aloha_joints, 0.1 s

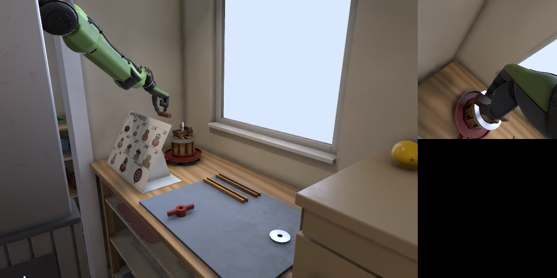R joints 36 43 48 -76 56, 491 -649 257, -11 -1 -99, 14 -99 -1, 7, tips 15 31 124, 15 61 125, 7 46 63, -10 43 55. Torso joints 908. Camera -823 -65 529, 80 -53 -28, -56 -83 0
[0.622, 0.752, 0.842, -1.332, 0.980, 0.07, 0.015, 0.031, 0.124, 0.015, 0.061, 0.125, 0.007, 0.046, 0.063, -0.010, 0.043, 0.055, 0.908]

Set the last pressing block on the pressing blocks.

[0.622, 0.751, 0.839, -1.330, 0.980, 0.00, 0.016, 0.042, 0.121, 0.017, 0.050, 0.121, 0.007, 0.045, 0.063, -0.010, 0.042, 0.056, 0.908]
